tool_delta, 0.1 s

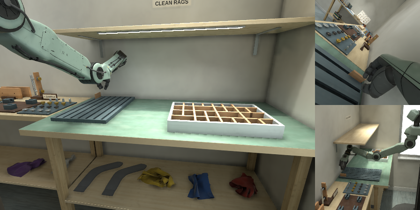R -394 198 1161, -13 97 21, -95 -18 25, 16, tips 20 38 149, 30 73 150, 8 74 150, -13 49 81. Base. Camera 295, 0 28 96, 100 2 0

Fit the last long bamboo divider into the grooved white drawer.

R514534510497502487499t500500500m500500500r500499499 B500500500
